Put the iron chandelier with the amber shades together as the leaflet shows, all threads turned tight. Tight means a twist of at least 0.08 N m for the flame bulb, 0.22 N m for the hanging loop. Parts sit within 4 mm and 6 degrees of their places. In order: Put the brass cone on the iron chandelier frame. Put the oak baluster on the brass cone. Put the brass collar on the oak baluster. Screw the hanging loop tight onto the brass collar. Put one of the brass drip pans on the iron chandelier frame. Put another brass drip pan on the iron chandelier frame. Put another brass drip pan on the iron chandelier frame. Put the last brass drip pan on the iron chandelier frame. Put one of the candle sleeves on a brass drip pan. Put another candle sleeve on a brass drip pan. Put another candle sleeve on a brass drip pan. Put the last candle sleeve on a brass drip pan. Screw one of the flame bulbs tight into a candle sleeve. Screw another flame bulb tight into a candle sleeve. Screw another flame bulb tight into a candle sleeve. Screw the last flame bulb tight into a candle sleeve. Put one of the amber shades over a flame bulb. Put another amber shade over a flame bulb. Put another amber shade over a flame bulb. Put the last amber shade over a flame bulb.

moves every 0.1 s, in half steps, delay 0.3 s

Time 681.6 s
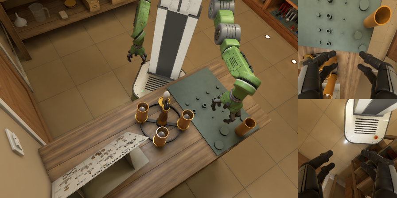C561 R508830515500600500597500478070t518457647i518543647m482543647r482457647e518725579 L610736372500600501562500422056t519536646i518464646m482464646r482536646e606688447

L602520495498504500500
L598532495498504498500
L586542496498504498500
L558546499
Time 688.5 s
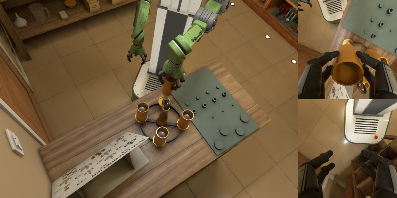C561 R508830515500600500597500478070t518457647i518543647m482543647r482457647e518726579 L546731407500600500584500446039t519528646i518473646m482473646r482528646e583691470

Li501516495m501514496r501484495
L502498502i501517495m501514496r501484496
L502508502i501517495m501514496r501484496
L504526504t499490497i501516495m501514496r501484496
L504546506498500500500i501516495m501514496r501484496
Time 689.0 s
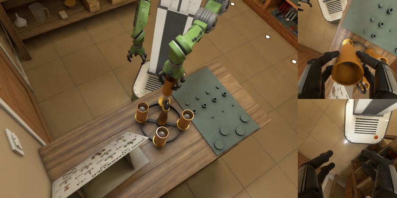C561 R508830515500600500597500478070t518457647i518543647m482543647r482457647e518726579 L546731407500600500584500446039t519528646i518473646m482473646r482528646e583691470

L504562504i501516495m501514496r501484496
L502572502i501516495m501514496r501484496
L502574502i501516495m501514496r501484496
L502568502i501516495m501514496r501484495
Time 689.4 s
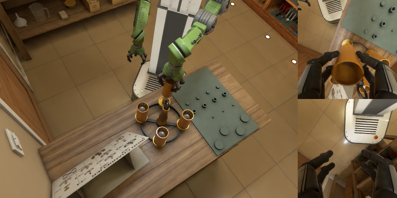C561 R508830515500600500597500478070t518457647i518543647m482543647r482457647e518726579 L546737407500600500584500446039t519528646i518473646m482473646r482528646e584695471

L502556502i501516495m501514496r501484495
L500536502i501516496m501514497r501484496
Li501516495m501514496r501484496
Li501516495m501514496r501484496
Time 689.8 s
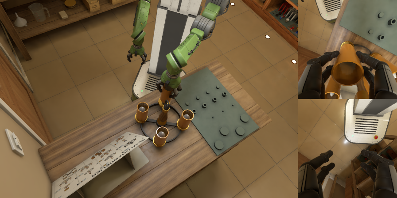C561 R508830514500600500597500478070t518457647i518543647m482543647r482457647e518726579 L546753407500600500584500446039t519528646i518473646m482473646r482528646e585704472

Li501516495m502514496r501484496
L502498502i502516495m502514496r502484496
L502500502i502516495m502514496r502484496
L502504502i502516495m502514496r502484496
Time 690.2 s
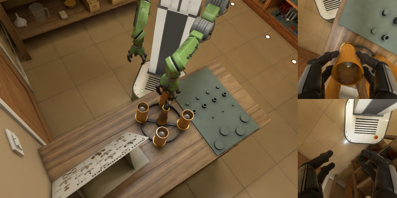C561 R508830515500600500597500478070t518457647i518543647m482543647r482457647e518726579 L546757407500600500584500446039t519528646i518473646m482473646r482528646e585707473

L502508500i502516495m502514496r502484495
L502508500i502516496m502514497r502484496
L500506502i502516496m502514497r502484496
L500506504i502516495m502514496r502484496
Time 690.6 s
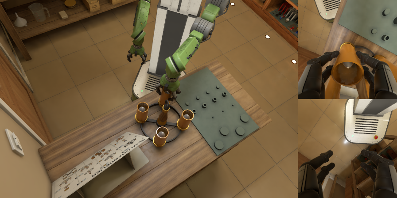C561 R508830515500600500597500478070t518457647i518543647m482543647r482457647e518726579 L546759407500600500584500446039t519528646i518473646m482473646r482528646e585707473

L502508502i502516495m502514496r502484496
L502508502i502516495m502514496r502484496
L502504502i502516495m502514496r502484496
Li502516495m502514496r502484495
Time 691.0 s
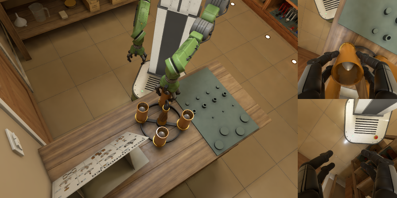C561 R508830515500600500597500478070t518457647i518543647m482543647r482457647e518726579 L546760407500600500584500446039t519528646i518473646m482473646r482528646e585708473

Li502516495m502514496r502484495
L500498502i502516495m502514496r502484495
Li502516495m502514496r502484496
L500500502t499495498i501508498m501507498r501492498
Lt500501500i500501500m500501500r500499500
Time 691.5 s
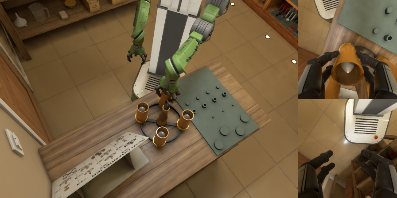C561 R508830515500600500597500478070t518457647i518543647m482543647r482457647e518726579 L546762407500600500584500446039t519528646i518473646m482473646r482528646e585709473

L502498502i500499500m500499500r500501500
Lt500501500i500498500m500498500r500501500
Lt500502500i500498500m500498500r500502500
Lt500503500i500498500m500497500r500502500
Lt500505500i500495500m500494500r500505500
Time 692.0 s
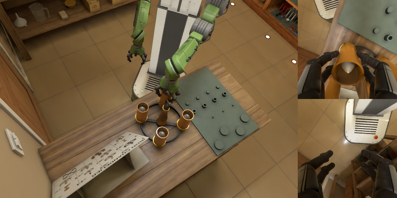C561 R508830515500600500597500478070t518457647i518543647m482543647r482457647e518726579 L546762407500600500584500446042t519529646i518471646m482471646r482530647e585709473

Lt499504500m500495500
Lr500503500
hold
hold
hold
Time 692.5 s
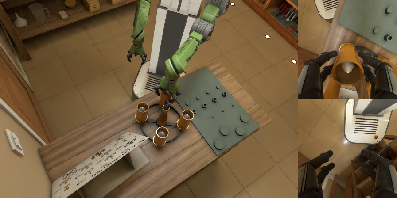C561 R508830515500600500597500478070t518457647i518543647m482543647r482457647e518726579 L546762407500600500584500446053t519535646i518466646m482465646r482534647e585709473

L502478502
L502452502
L500426502
L498414508t500503500i500497500m500497500r500503500
L493418532t500508500i500492500m500492500r500508500
L488438560r500508500
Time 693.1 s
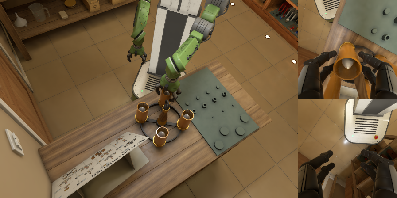C561 R508830514500600500597500478070t518457647i518543647m482543647r482457647e518726579 L546759407500600499584500446053t518535646i518465646m482465646r482535647e585707473

L480466585
L478490597e513498556
L477500599e515502558
L476502595
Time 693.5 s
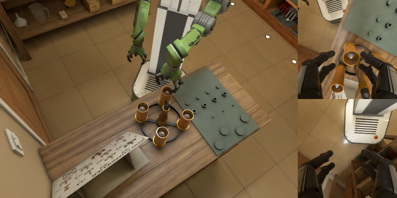C561 R508830514500600500597500478070t518457647i518543647m482543647r482457647e518726579 L545741413499600499584500446065t518541646i518460646m482459646r482540647e585700476

L482504578
L487504556
L493502530
L498502510
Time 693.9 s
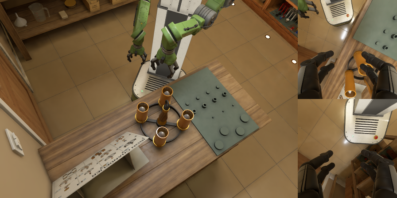C561 R508830515500600500597500478070t518457647i518543647m482543647r482457647e518725578 L540740433500600499584499446069t518543646i518458646m482457646r482543647e589701488

hold
hold
hold
hold
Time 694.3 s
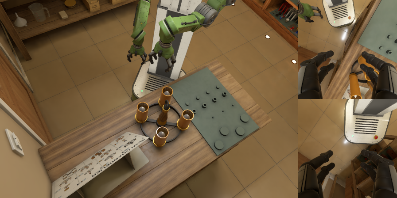C561 R508830515500600500597500478070t518457647i518543647m482543647r482457647e518725578 L538740441500600499584500446069t518543646i518458646m482457646r482543647e590702492

hold
hold
hold
hold
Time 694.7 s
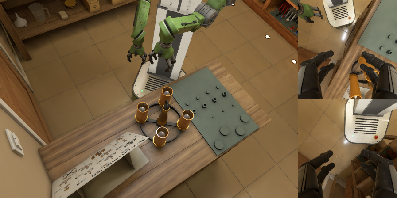C561 R508830515500600500597500478070t518457647i518543647m482543647r482457647e518725578 L538740441500600500584500446069t518543646i518458646m482457646r482543647e590702492

hold
hold
hold
hold
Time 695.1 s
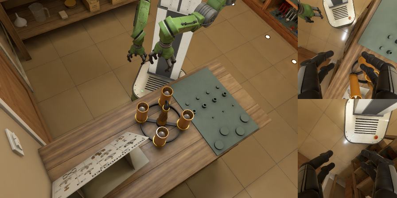C561 R508830515500600500597500478070t518457647i518543647m482543647r482457647e518725578 L538740441500600500584500446069t518543646i518458646m482457646r482543647e590702492

done
